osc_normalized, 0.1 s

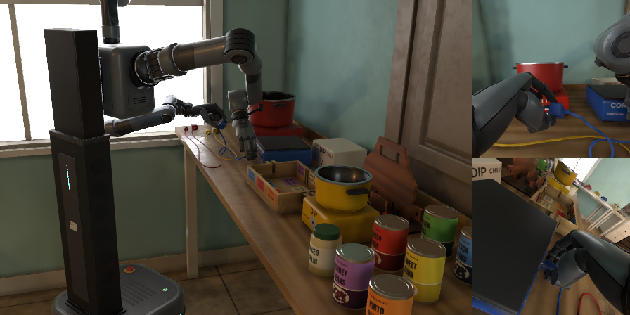R 330 -413 41, 7 -8 -99, -66 -75 1, 14, tips 15 31 123, 25 62 124, 6 62 124, -14 43 56. L 428 -178 106, 15 -75 -65, -86 23 -46, 7, tips 8 -30 122, 25 -62 125, 6 -45 63, -14 -43 56. Base. Camera -989 -1451 574, 73 61 -31, 65 -76 1

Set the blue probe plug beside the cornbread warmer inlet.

[0.000, 0.000, 0.000, 0.000, 0.000, 0.000, 0.99, 0.000, 0.000, 0.000, 0.000, 0.000, 0.000, 0.000, 0.000, 0.000, 0.000, 0.000, 0.000, 0.000, 0.000, 0.000, 0.000, 0.000, 0.000, 1.00, 0.000, 0.000, 0.000, 0.000, 0.000, 0.000, 0.000, 0.000, 0.000, 0.000, 0.000, 0.000, 0.000, 0.000, 0.000]
